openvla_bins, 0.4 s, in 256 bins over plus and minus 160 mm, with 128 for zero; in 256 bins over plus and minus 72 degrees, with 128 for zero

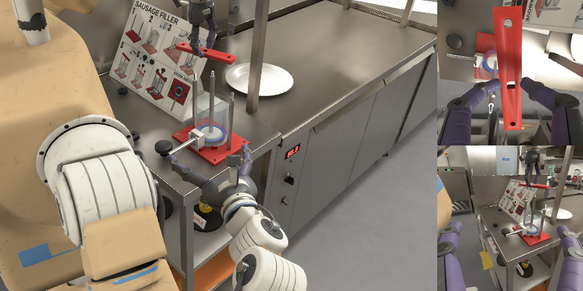R -16 18 782, -31 -54 78, 95 -14 29, 126, tips 0 -74 146, 0 74 147. L -38 -265 1130, 5 73 69, 52 -61 60, 23, tips 0 21 145, 0 -19 145. Base. Camera 778, 4 -78 -62

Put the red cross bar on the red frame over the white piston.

128 128 128 128 128 128 255 128 128 128 128 128 128 146 157 109 121 139 147 17 128 128 128 128 128 128 128 128 128
